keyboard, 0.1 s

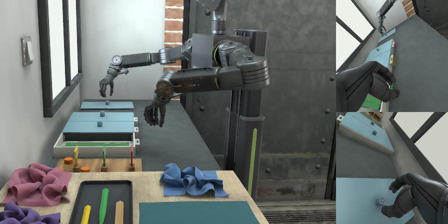R -334 431 2048, 0 100 0, -60 0 -80, 40, tips 13 13 104, 20 65 105, 6 66 105, -8 34 55, -18 33 50. L -24 388 1343, 7 100 5, 56 0 -83, 18, tips 13 -24 104, 17 -55 105, 4 -55 105, -11 -55 102, -23 -56 92. Base. Camera 501, 1 25 97, 100 -3 0

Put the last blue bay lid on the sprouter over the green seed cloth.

L> x1
